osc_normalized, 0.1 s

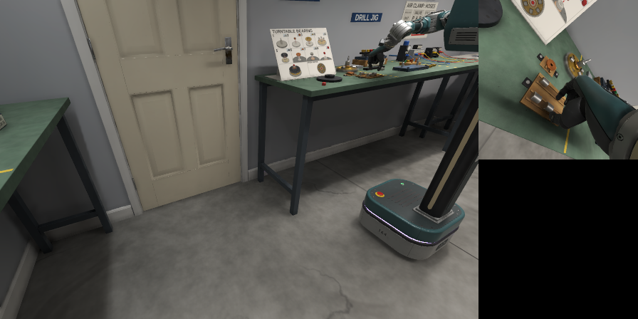R 448 -24 901, 1 -26 -97, 100 -2 1, 17, tips 15 25 124, 15 69 125, 6 43 73, -10 40 66, -21 39 59. Base. Camera -437 1315 1100, 78 -38 -50, -45 -89 -2

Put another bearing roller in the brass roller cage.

[0.001, 0.000, -0.015, 0.000, 0.000, 0.000, 0.65, 0.000, 0.000, 0.000, 0.000, 0.000, 0.000, 0.000, 0.000, 0.000, 0.000, 0.000, 0.000, 0.000, 0.000, 0.000, 0.000, 0.000, 0.000]
